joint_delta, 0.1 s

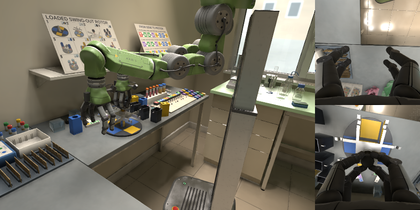R joints -45 37 29 26 36 -112 -4, 491 211 132, 0 0 -100, 8 100 0, 10, tips 19 -13 147, 18 14 146, -18 9 146, -18 -9 145. L joints 47 -3 76 31 47 -130 -13, 405 540 185, 0 0 -100, -97 24 0, 87, tips 18 52 147, 18 -51 146, -18 -51 147, -18 51 147. Torso joints 798. Base. Camera -13 1083 527, 31 -88 -35, -93 -35 7

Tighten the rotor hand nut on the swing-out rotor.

R498495535456490519780490t498515494i501480491m501485492r501514494 L501500500500500500499501t500500500i500500500m500499500r500500500 B500500500
